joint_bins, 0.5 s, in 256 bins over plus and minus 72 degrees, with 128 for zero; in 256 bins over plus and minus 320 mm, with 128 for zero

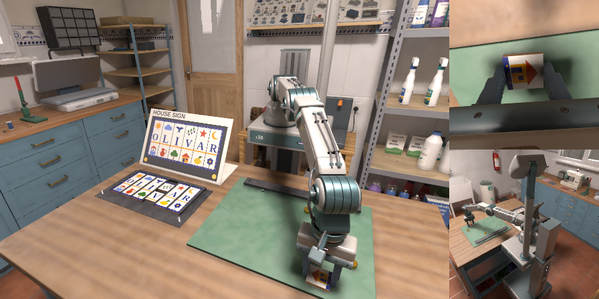R joints -21 80 3 29 -3 70 26, 733 270 26, 0 0 -100, -6 -100 0, 49. Torso joints 603. Base. Camera 1161 257 531, -80 -41 -43, -44 90 -3

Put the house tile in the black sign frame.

136 108 126 157 131 119 136 90 128 128 128 128
